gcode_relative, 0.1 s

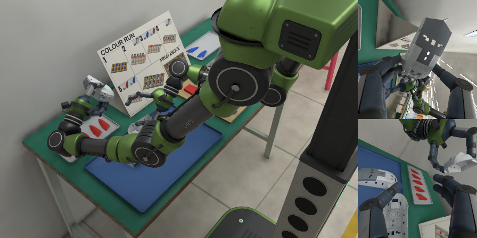R 550 121 128, 46 85 -24, 70 -18 69, 64, tips 0 -42 145, 12 40 146, -12 40 146. L 645 177 204, 24 -95 -21, 10 -19 98, 55, tips 0 35 145, 12 -38 146, -12 -36 146. Base. Camera -189 753 1050, 45 -55 -70, -77 -64 0

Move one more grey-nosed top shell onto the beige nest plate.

T1 G91 G1 X-3.6 Y5.7 Z-2.8 A-2.0 B7.3 C-4.2 S64.8
T2 G91 G1 X0.0 Y0.0 Z0.0 A0.0 B0.0 C0.0 S40.4
